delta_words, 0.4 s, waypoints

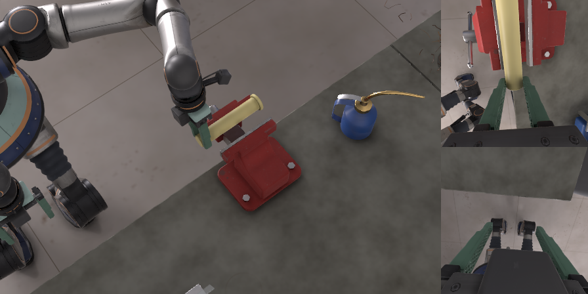R -417 1233 444, 0 100 0, -80 0 -60, 80. L -78 1277 659, 11 99 -10, 60 -15 -79, 30. Camera 2232, -3 90 45, 100 3 0

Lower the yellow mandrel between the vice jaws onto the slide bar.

R right 0 L right 8 down 19 near 6 tipaway 0 close 29
